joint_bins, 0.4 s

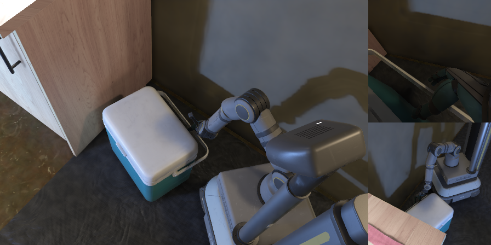R joints -24 55 7 111 54 -22 46, 461 211 219, 25 59 -77, 48 -76 -44, 69, tips 13 -1 105, 18 80 105, 4 80 105. Torso joints 51. Camera -233 494 1638, 45 -16 -88, -22 -97 7

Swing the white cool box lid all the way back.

128 124 127 130 130 130 126 220 128 128 128 128 128 128 128 128 128 128
